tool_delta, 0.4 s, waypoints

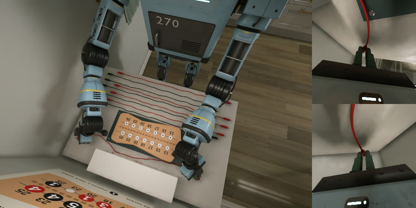R -439 790 97, -65 74 -17, 19 -6 -98, 11. L 159 799 -89, 33 79 -52, 75 12 66, 11. Base. Camera 836, -4 94 33, 100 5 0

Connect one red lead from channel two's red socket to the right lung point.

R534520406479499499490 L518493457533503460489 B500500500
